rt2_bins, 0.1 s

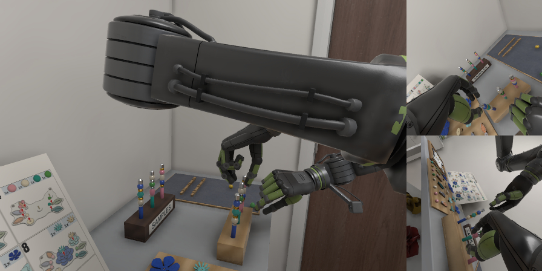R 462 193 94, 30 63 -72, -38 77 51, 15, tips 15 26 125, 15 68 125, 7 43 74, -10 40 66, -22 39 60. L 428 276 194, 0 0 -100, -66 -75 0, 21, tips 15 -28 125, 24 -64 126, 7 -64 126, -10 -41 66, -21 -39 59. Base. Camera -65 479 404, 95 -22 -21, -22 -97 3

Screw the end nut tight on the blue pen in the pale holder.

0 124 131 129 124 116 135 216 128 128 128 128 128 128 128 128 128 128 128 128 128 128 128 128 128 128 129 127 165 199 128 128 128 128 128 128 128 128 128 128 128 128 128 128 128 128 128 128
